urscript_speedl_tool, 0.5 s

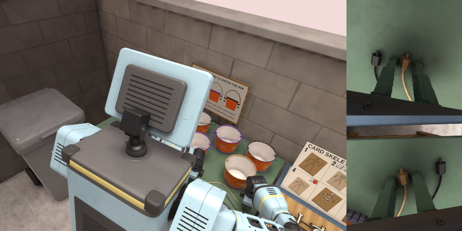R 435 1069 562, 1 100 0, -48 1 -87, 25. L 173 1069 706, 0 100 0, 49 0 87, 25. Base. Camera 1081, 3 64 77, 100 -5 0

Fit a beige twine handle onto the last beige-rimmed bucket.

speedl(in_tool([-0.001, 0.000, 0.001, 0.00, 0.00, 0.00]), a=5) # right
rq_move(254) # right
speedl(in_tool([0.000, 0.000, 0.000, -0.01, 0.00, -0.02]), a=5) # left
rq_move(255) # left
set_base([0.000, 0.000, 0.000])
